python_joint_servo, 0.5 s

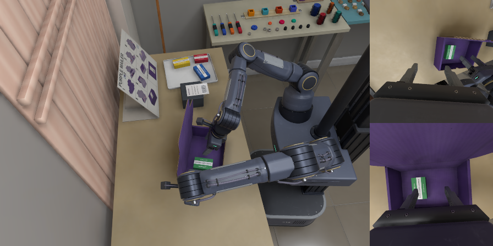R joints -15 65 54 77 -80 83 87, 508 120 910, 35 -4 -94, -13 -99 0, 68. L joints 17 36 4 51 -3 95 -21, 548 350 1001, -4 -34 -94, -12 -93 34, 70. Torso joints 441. Base. Camera 525 707 1928, 7 -57 -82, -100 -4 -5
right.servo_j([-0.262, 1.143, 0.946, 1.342, -1.403, 1.442, 1.521])
right.gripper.move(0.068)
left.servo_j([0.296, 0.637, 0.072, 0.896, -0.059, 1.650, -0.365])
left.gripper.move(0.070)
torso.move(0.441)
base.move(0.000, 0.000, 0.000)

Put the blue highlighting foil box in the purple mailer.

right.servo_j([0.061, 0.917, 1.018, 1.727, -1.368, 1.347, 1.532])
left.servo_j([0.297, 0.637, 0.072, 0.895, -0.059, 1.650, -0.367])
base.move(0.000, 0.000, 0.001)
